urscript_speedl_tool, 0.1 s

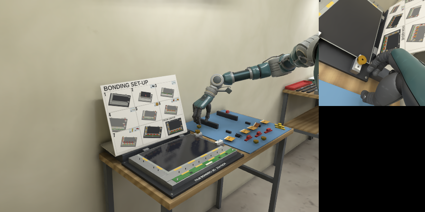R 228 480 1274, 0 100 -1, -82 0 -57, 39, tips 15 20 125, 24 74 125, 7 74 125, -10 40 66, -22 39 59. Base. Camera 565, 0 30 95, 100 -1 0

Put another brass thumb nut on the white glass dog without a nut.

speedl(in_tool([-0.181, -0.100, 0.001, 0.01, -0.03, 0.73]), a=5)
rq_move(152)
set_thumb([0.000, 0.000, 0.000])
set_index([0.000, 0.000, 0.000])
set_middle([0.000, 0.000, 0.000])
set_ring([0.000, 0.000, 0.000])
set_little([0.000, 0.000, 0.000])
set_base([0.000, 0.000, 0.00])
